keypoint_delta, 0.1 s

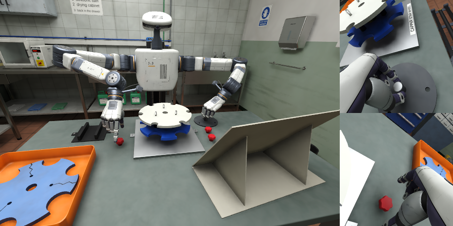R -210 366 554, 0 100 0, 3 0 -100, 67, tips 15 -9 124, 15 102 125, 6 44 74, -10 40 66, -22 39 59. L 224 404 790, -9 98 15, 87 0 50, 7, tips 15 -30 124, 16 -60 125, 6 -44 72, -10 -40 64, -21 -39 57. Base. Camera 420, 1 44 90, 100 -3 0

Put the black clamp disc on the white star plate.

R500500500500500505500500496t500500501i500501500m500501499r500500500l500500500 L500492500494501496506501504t501486496i502515495m500500497r500500497l501500498
